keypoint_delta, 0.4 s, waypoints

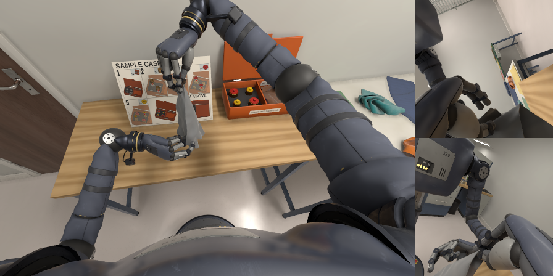R -78 293 342, -12 91 -41, -56 -40 -72, 0, tips 15 44 124, 25 48 125, 6 48 125, -10 43 56, -22 42 51. L -68 474 279, 76 30 58, -63 12 77, 26, tips 15 -26 124, 23 -67 126, 6 -67 125, -10 -40 66, -21 -39 60. Base. Head -8 58. Camera 1526, 0 85 53, 100 0 0

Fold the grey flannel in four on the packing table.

R500500500500500500500500500t506539475i492480490m497480486r500500500l501499500 L501501500502499496496500503t500500500m500500500l500500500 B500500500
